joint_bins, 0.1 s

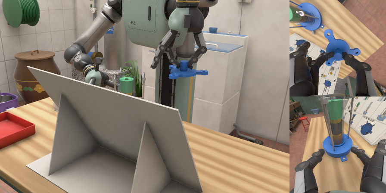R joints 38 21 -60 105 -40 -9 136, 442 200 80, 6 94 -35, 100 -6 0, 70, tips 0 -45 145, 23 101 130, 0 43 147, -23 102 129. L joints 0 133 -3 111 -69 38 70, 397 492 259, -1 0 -100, -68 73 1, 15, tips 0 18 144, 23 -77 145, 0 -15 146, -23 -81 144. Torso joints 647. Camera 969 977 438, -62 -70 -35, -75 66 2

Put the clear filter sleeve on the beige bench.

128 128 128 128 128 128 128 142 128 128 128 128 128 128 128 128 128 128 128 128 128 128 128 128 128 128 128 1 128 127 127 128 128 128 128 127 129 128 128 128 128
